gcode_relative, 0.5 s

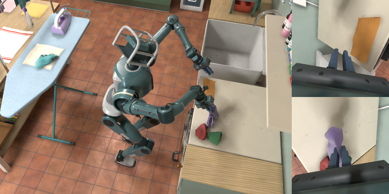R 566 -74 957, 59 0 -80, 80 2 59, 8. L 524 224 991, 74 -7 -66, -66 5 -75, 14. Base. Camera 406 -1204 2458, -14 60 -79, 97 24 0

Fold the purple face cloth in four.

T1 G91 G1 X-38.6 Y-2.2 Z-27.4 A0.4 B-11.0 C0.0 S5.0
